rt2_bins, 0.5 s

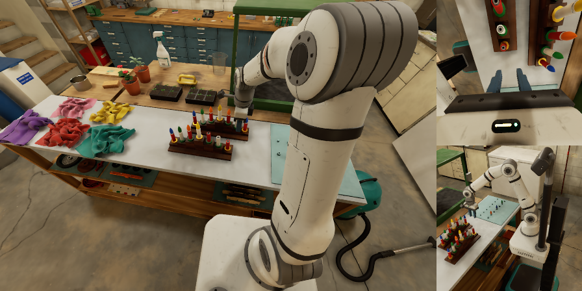R 517 126 199, 0 1 -100, 100 -7 0, 32. Base. Camera -1 159 707, 62 7 -79, 11 -99 0

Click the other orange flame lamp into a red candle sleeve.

0 129 39 102 128 128 128 180 128 128 128
